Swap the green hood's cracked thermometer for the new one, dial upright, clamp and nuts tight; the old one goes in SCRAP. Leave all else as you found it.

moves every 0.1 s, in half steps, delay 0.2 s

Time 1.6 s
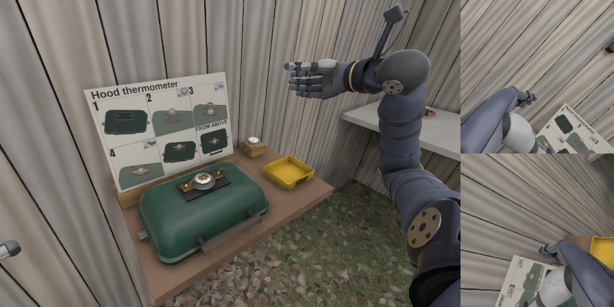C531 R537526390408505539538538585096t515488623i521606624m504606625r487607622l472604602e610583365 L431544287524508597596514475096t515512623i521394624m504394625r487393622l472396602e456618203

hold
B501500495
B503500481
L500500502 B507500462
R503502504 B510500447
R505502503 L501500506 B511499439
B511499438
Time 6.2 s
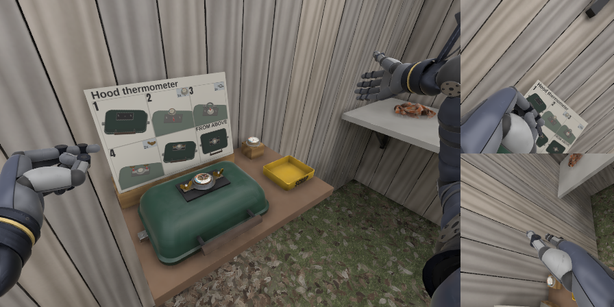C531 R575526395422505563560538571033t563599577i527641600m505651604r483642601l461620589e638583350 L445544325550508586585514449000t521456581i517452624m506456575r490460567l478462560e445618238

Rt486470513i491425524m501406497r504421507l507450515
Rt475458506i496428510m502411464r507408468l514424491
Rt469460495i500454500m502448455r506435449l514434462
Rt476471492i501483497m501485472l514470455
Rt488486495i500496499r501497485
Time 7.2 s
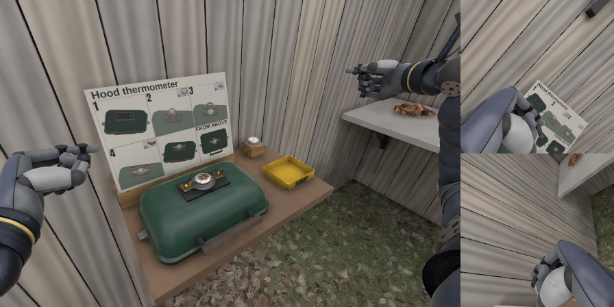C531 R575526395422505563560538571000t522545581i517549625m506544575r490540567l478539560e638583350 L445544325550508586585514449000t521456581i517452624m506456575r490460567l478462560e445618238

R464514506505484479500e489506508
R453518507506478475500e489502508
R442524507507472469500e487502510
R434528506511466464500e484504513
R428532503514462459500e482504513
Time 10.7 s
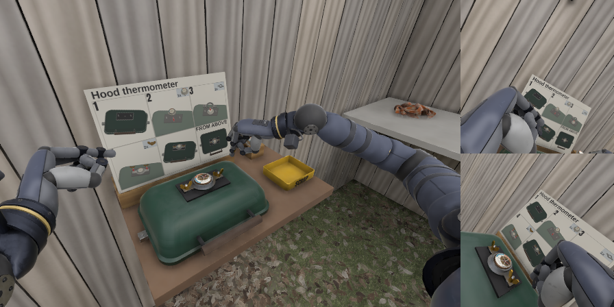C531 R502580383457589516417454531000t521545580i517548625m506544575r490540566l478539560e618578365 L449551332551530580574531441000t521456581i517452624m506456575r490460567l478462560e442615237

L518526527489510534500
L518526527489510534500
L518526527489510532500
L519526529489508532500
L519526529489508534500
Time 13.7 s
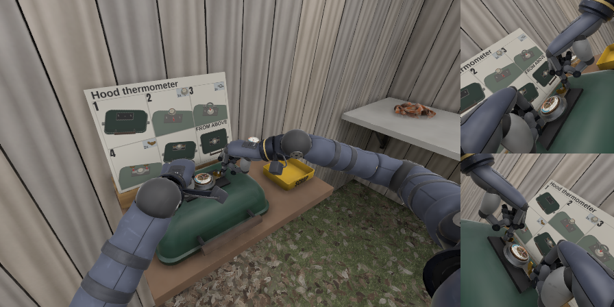C531 R496596382457589516417455532000t521545580i517548625m506544575r490540566l478539560e615586364 L473596366500589546499546411000t521456581i517452624m506456575r490460567l478462560e442602258

R496500515 L496498515
R491500518i500501500 L492498515i499496502
R484500517 L486500516i499496502
R480500517i500502501 L478500518i499495502
R475500510i499503502 L471500511
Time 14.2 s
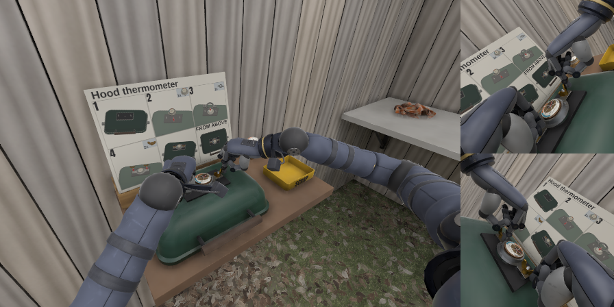C531 R495596386457589516417455532000t521545580i518543623m506544575r490540566l478539560e613586365 L472596370500589546499546411000t521456581i518455623m506456575r490460567l478462560e443600261

R466500501i499505502 L464500502i499496501
R463500485i498507502 L461500486
R470500466 L467500469
R488500451 L485500454i499496501
R516500445i499505502 L514500449
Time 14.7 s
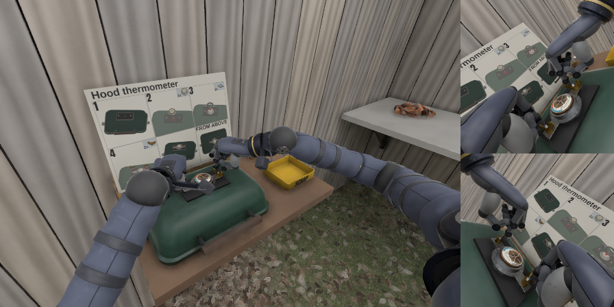C531 R488596386457589516417455532000t521544580i517546624m506544575r490540566l478539560e605589366 L465596369500589546499546411000t521456580i517452625m506456575r490460567l478462560e440599258

R539498464i499505502 L539500466i500497501
R557498501 L559498501
R546498537i499500500 L548498537i500498501
R510500561i499500500 L514498561i500499500
R475500563i499500500 L474500555i500499500e500476524
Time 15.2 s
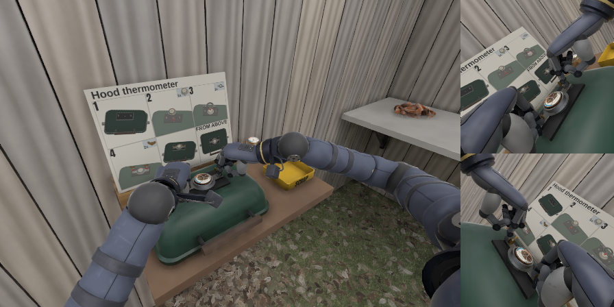C531 R495596380457589515417454531000t521545580i517553626m506544575r490540566l478539560e614587364 L473596365500589546500546411000t521456580i517451625m506456575r490460567l478462560e442602258

R443502521i500501500 L445502521i499498501
R443500474i500501500 L439502475i499498501
R474496437i500499500 L468500440i499498501
R517496439502500500500i500499500e521496495 L513498439
R552498470 L552498468
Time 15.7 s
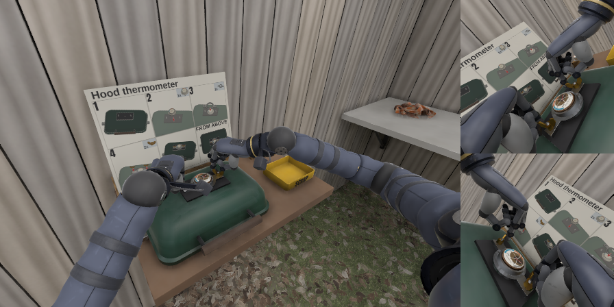C531 R488596381458589516417455532000t521545580i517552626m506544575r490540566l478539560e605590366 L465596365500589546499546411000t521456580i516448626m506456575r490460567l478462560e439600256

R558500507 L560498509
R536500547i500496499 L540498548i500503499
R499500561i501495498 L501498561i500501500
R458502545 L458500543
R440502503 L438502506
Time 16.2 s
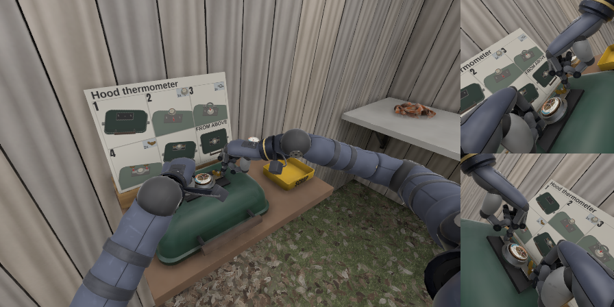C531 R496596386457589516417454532000t521545580i518546624m506544575r490540566l478539559e613586365 L473595370500589545499545411000t521456580i518456623m506456575r490460567l478462560e443600261

R451498461i500501500 L447502462i499497501
R488498439 L485500440i499497501
R531500440i499502501 L530498447
R555498477 L555498477
R555498528i499503501 L559498525i500503499
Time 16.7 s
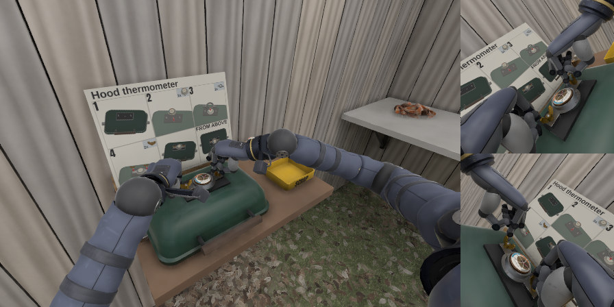C531 R490596379458589516417455532000t521544580i518546624m506544575r490540566l478539559e608589365 L467596363500589546499546411000t521456580i517448626m506456575r490460567l478462560e439601254

R527500557 L531498556i500503499
R481502560 L485500559
R448500532 L450502532i500499501
R441500485i499504501 L439502487i499497501
R462498453i499504501 L457500456i499496501e469500454
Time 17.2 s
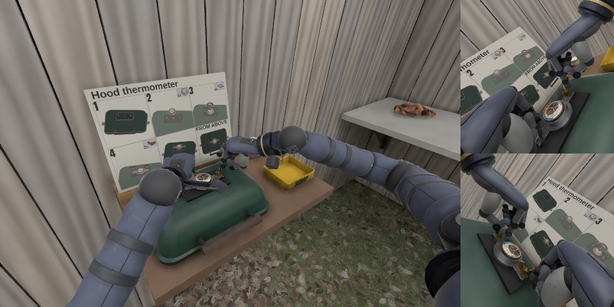C531 R492596388457589516417455532000t521544580i518546624m506544575r490540566l478539559e609588366 L470595372500589545499545411000t521456580i518455623m506456575r490460567l478462560e443599261

R496498446i499504501 L492498447
R521500456i499505501 L520498456i499498501
R533500477 L531498477i499497501
R529498493 L530498495i499498501
R516500500
